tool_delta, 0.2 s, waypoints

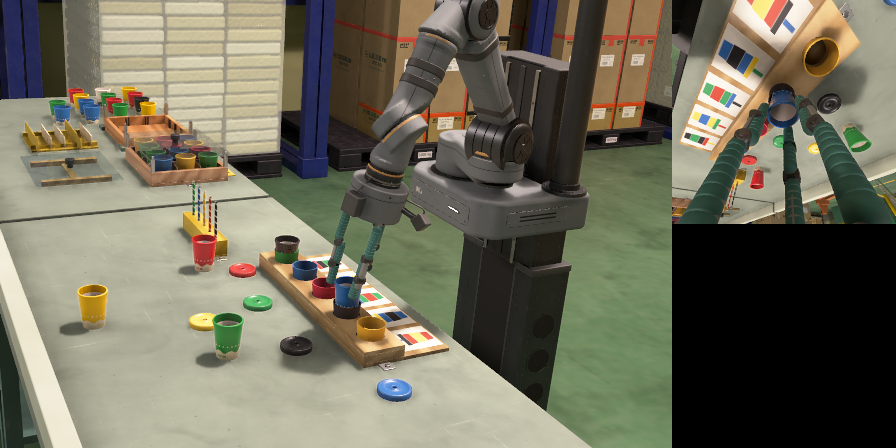R 59 614 1399, -22 97 5, 30 11 -95, 47. Base. Camera 706, 2 34 94, 100 -6 0

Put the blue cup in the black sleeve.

R503502516500500500497 B500500500
